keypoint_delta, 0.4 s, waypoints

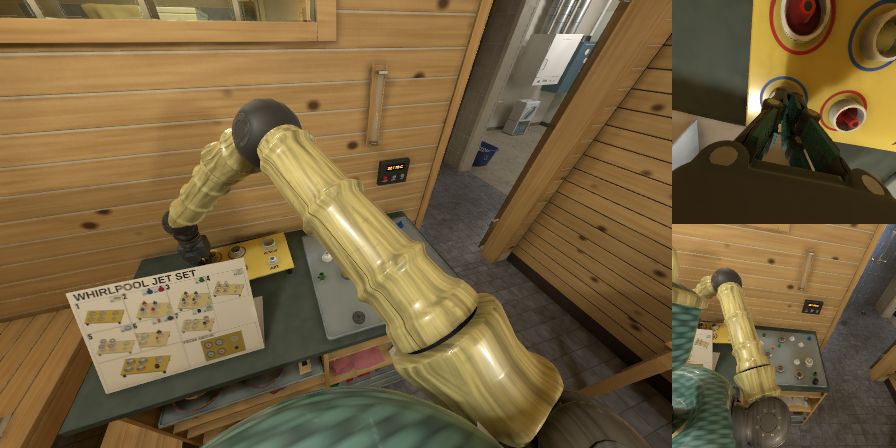R -473 659 523, -1 100 0, 96 1 28, 6. Base. Head -22 40. Camera 753, 0 64 77, 100 0 0

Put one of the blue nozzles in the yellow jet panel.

R500501500465501490534501510 E501500
